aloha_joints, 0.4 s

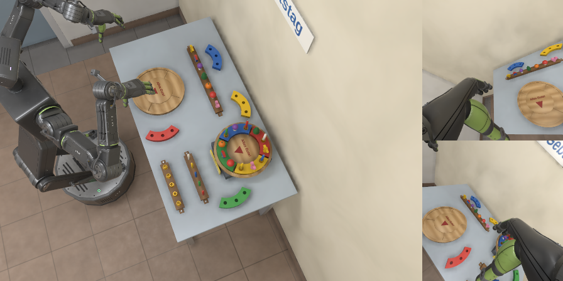R joints 147 79 -99 115 98 -98 37, 361 -356 464, 0 0 -100, 100 0 0, 96, tips 15 -12 123, 21 106 124, 4 106 125, -13 107 122, -28 104 102. L joints 123 9 -82 83 86 -97 74, 468 -44 478, 0 0 -100, -100 0 0, 96, tips 15 12 123, 21 -106 124, 4 -106 125, -13 -107 122, -28 -104 102. Torso joints 454. Base. Camera 131 -1049 1712, 24 26 -93, 74 -67 1
[2.154, 0.155, -1.435, 1.455, 1.495, -1.688, 1.293, 1.00, 0.015, 0.012, 0.123, 0.021, -0.106, 0.124, 0.004, -0.106, 0.125, -0.013, -0.107, 0.122, -0.028, -0.104, 0.102, 2.570, 1.373, -1.730, 2.010, 1.714, -1.711, 0.642, 1.00, 0.015, -0.012, 0.123, 0.021, 0.106, 0.124, 0.004, 0.106, 0.125, -0.013, 0.107, 0.122, -0.028, 0.104, 0.102, 0.454, 0.000, 0.000, 0.000]

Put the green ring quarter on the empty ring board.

[2.152, 0.146, -1.438, 1.440, 1.493, -1.687, 1.285, 1.00, 0.015, 0.012, 0.123, 0.021, -0.106, 0.124, 0.004, -0.106, 0.125, -0.013, -0.107, 0.122, -0.028, -0.104, 0.102, 2.565, 1.373, -1.734, 2.001, 1.710, -1.706, 0.633, 1.00, 0.015, -0.012, 0.123, 0.021, 0.106, 0.124, 0.004, 0.106, 0.125, -0.013, 0.107, 0.122, -0.028, 0.104, 0.102, 0.454, 0.016, -0.005, -0.020]
